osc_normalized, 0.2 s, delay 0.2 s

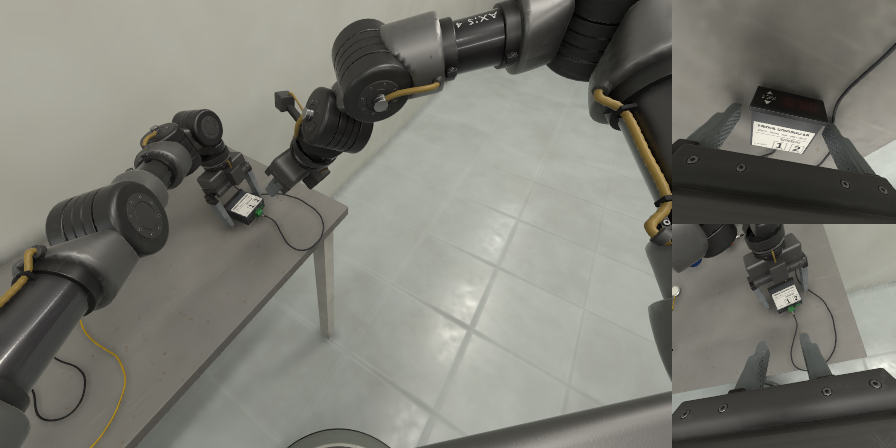R 573 10 986, 41 43 -80, 70 -72 -2, 40. L 694 119 820, -16 -22 -96, 82 -57 -1, 105. Camera 127 -13 1378, 64 -11 -76, -17 -98 0

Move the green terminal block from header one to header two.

[0.000, 0.000, 0.000, 0.000, 0.000, 0.000, 0.27, 0.000, 0.000, 0.003, 0.000, 0.000, 0.000, -0.18]
